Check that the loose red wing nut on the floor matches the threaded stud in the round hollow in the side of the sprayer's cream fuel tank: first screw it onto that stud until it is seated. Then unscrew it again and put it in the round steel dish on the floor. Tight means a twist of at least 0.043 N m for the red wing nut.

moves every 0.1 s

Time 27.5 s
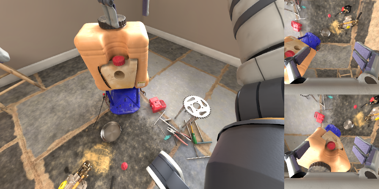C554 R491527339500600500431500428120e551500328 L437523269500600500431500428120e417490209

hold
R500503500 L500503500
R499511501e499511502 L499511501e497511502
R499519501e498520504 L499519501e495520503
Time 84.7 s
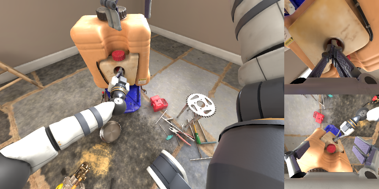C553 R487526341500600500430500428120e547499332 L465585351489514598423436501000e433552245

L496501503494509559500e506469514
L495501503494509559500e509470513
L494500502494508555500e510471512
L495499500496504536500e507480507
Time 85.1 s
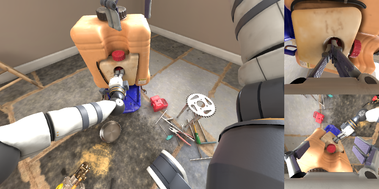C553 R487526341500600500430500428120e547499332 L464586352490514598488402513000e436540250

L497499498498501516500
hold
L499500499
L499499500500500501500
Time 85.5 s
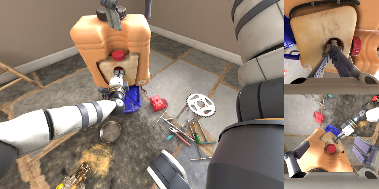C553 R487526341500600500430500428120e547499332 L464586351489515598495401514000e437538251

hold
hold
L500500499501496478500
L501500499503493455500
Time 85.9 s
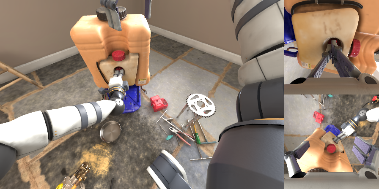C553 R487526341500600500430500428120e547499332 L464586351489516598476404513000e436539250

L502499499505491444500e487529486
L502499499506491444500
L501498499506491444500
L502498500506491443500e498533485
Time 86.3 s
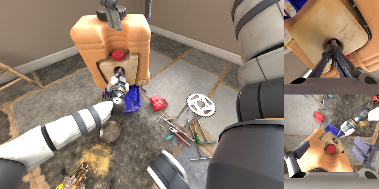C553 R487526341500600500430500428120e547499332 L464585351489517598413451499000e432550245

L501497500506490443500
L500498500507490444500
L500498500507490444500
L499498501506490445500e512531485
